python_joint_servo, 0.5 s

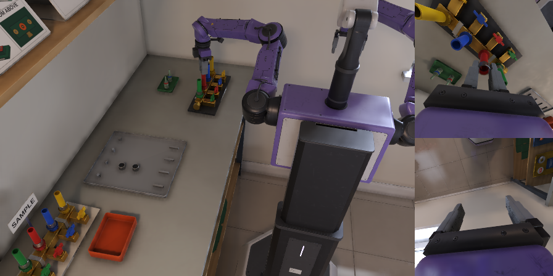R joints 136 10 54 68 106 107 -171, 544 -59 291, 0 0 -100, 0 100 0, 94. L joints 118 -7 -71 87 89 -94 78, 459 544 157, 0 -1 -100, -85 -53 0, 25. Torso joints 735. Base. Camera -910 156 1046, 71 19 -68, 26 -97 -1
right.servo_j([2.366, 0.174, 0.947, 1.190, 1.848, 1.875, -2.993])
right.gripper.move(0.094)
left.servo_j([2.060, -0.122, -1.244, 1.513, 1.558, -1.639, 1.364])
left.gripper.move(0.025)
torso.move(0.735)
base.move(0.000, 0.000, 0.000)

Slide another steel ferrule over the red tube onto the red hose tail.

right.servo_j([2.366, 0.176, 0.948, 1.193, 1.848, 1.873, -2.991])
left.servo_j([1.968, -0.118, -1.212, 1.538, 1.612, -1.551, 1.294])
left.gripper.move(0.000)
